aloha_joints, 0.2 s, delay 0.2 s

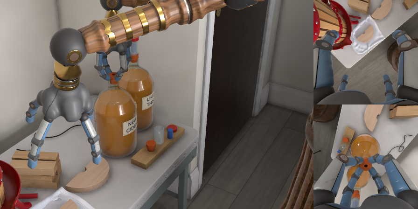R joints -88 -48 84 89 48 -83 55, 533 -597 333, 3 0 -100, 59 -81 2, 30, tips 0 -24 177, 24 0 178, 0 26 177, -26 0 177. L joints -78 65 104 93 -51 -73 34, 645 -92 417, 17 -17 -97, -55 -84 5, 195, tips 0 110 179, 110 0 179, 0 -110 179, -110 0 179. Torso joints 529. Camera 456 842 1084, -5 -85 -52, -100 5 1
[-1.360, 1.142, 1.810, 1.615, -0.892, -1.272, 0.586, 1.00, 0.000, 0.110, 0.179, 0.110, 0.000, 0.179, 0.000, -0.110, 0.179, -0.110, 0.000, 0.179, -1.544, -0.844, 1.465, 1.547, 0.840, -1.444, 0.964, 0.15, 0.000, -0.024, 0.177, 0.024, 0.000, 0.178, 0.000, 0.026, 0.177, -0.026, 0.000, 0.177, 0.529]

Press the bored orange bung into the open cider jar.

[-1.361, 1.142, 1.811, 1.617, -0.890, -1.272, 0.585, 1.00, 0.000, 0.110, 0.179, 0.110, 0.000, 0.179, 0.000, -0.110, 0.179, -0.110, 0.000, 0.179, -1.544, -0.846, 1.466, 1.547, 0.842, -1.446, 0.964, 0.16, 0.000, -0.025, 0.178, 0.025, 0.000, 0.178, 0.000, 0.027, 0.177, -0.027, 0.000, 0.177, 0.530]
